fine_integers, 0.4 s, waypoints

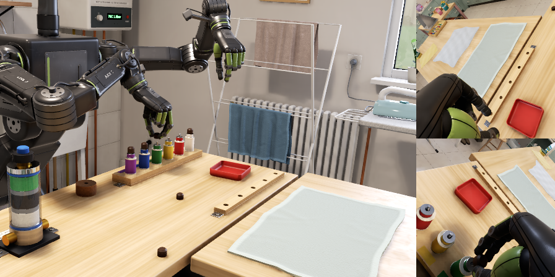R 402 65 114, 0 0 -100, 94 35 0, 11, tips 15 31 124, 24 57 125, 6 57 125, -10 43 56, -22 42 51. L 520 222 282, 0 0 -100, -88 47 0, 8, tips 15 -30 125, 16 -64 126, 6 -43 74, -10 -40 66, -21 -39 59. Base. Camera 1220 -1014 476, -50 83 -26, 85 53 6
40206,6550,11447,17970,25756,32,1142,1491,3082,12425,2429,5749,12548,596,5699,12523,-977,4312,5578,-2196,4174,5130,52047,22168,28231,16123,-26957,9,826,1501,-3029,12452,1563,-6406,12598,628,-4303,7373,-1011,-4001,6583,-2110,-3916,5942,0,0,0

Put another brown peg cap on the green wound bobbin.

40134,6699,10401,17969,25758,25,0,1510,3889,12205,2339,5359,12418,580,5294,12335,-986,4329,5553,-2086,4092,5097,52060,22124,28238,16108,-26905,33,848,1500,-3029,12474,1496,-6515,12526,624,-4310,7389,-1021,-4020,6476,-2105,-3924,5871,0,-9,-2
